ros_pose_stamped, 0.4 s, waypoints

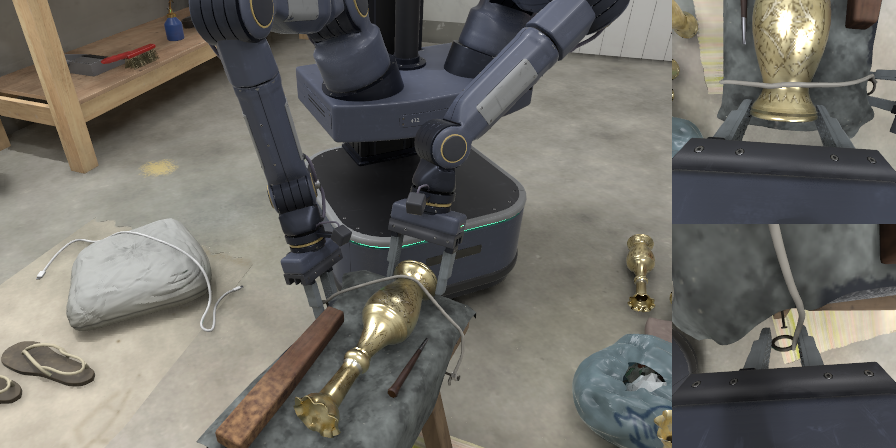R 371 -343 249, 34 11 -93, 58 -81 12, 30. L 461 -213 344, 21 -26 -94, -78 -62 0, 76. Camera 1092 -557 934, -79 26 -56, 34 94 -4
right_pose: {position: {x: 0.3708, y: -0.3431, z: 0.2488}, orientation: {x: 0.932, y: 0.312, z: 0.183, w: 0.004}}
right_gripper: {position: 0.0305}
left_pose: {position: {x: 0.4609, y: -0.2129, z: 0.3444}, orientation: {x: 0.886, y: -0.430, z: 0.155, w: 0.073}}
left_gripper: {position: 0.0759}

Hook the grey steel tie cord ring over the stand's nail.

right_pose: {position: {x: 0.3741, y: -0.3418, z: 0.2421}, orientation: {x: 0.936, y: 0.320, z: 0.144, w: 0.013}}
right_gripper: {position: 0.0252}
left_pose: {position: {x: 0.4610, y: -0.2127, z: 0.3440}, orientation: {x: 0.887, y: -0.429, z: 0.156, w: 0.073}}
left_gripper: {position: 0.0661}
